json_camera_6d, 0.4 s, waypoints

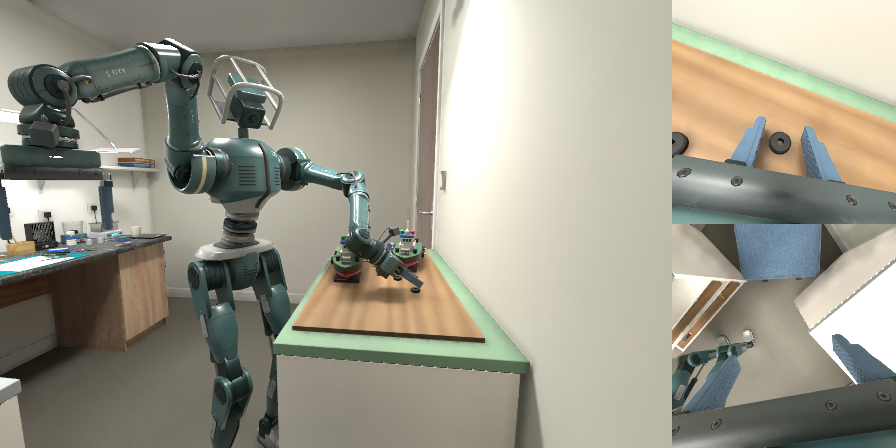R -436 4 484, 0 99 13, -62 10 -78, 110. L 234 166 898, 82 57 10, 3 13 -99, 43. Base. Camera 330, 0 -99 -13
{"right": {"position": [-0.436, 0.004, 0.484], "rotation": [0.787, 0.076, -0.612, -0.617, 0.104, -0.780], "gripper": 0.110}, "left": {"position": [0.234, 0.166, 0.898], "rotation": [0.573, -0.815, -0.084, 0.034, 0.126, -0.991], "gripper": 0.043}, "base": [0.000, 0.000, 0.000]}

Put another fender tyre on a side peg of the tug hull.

{"right": {"position": [-0.436, 0.004, 0.484], "rotation": [0.787, 0.076, -0.612, -0.617, 0.104, -0.780], "gripper": 0.110}, "left": {"position": [0.233, 0.184, 0.900], "rotation": [0.571, -0.816, -0.090, 0.034, 0.134, -0.990], "gripper": 0.043}, "base": [0.000, 0.000, 0.000]}
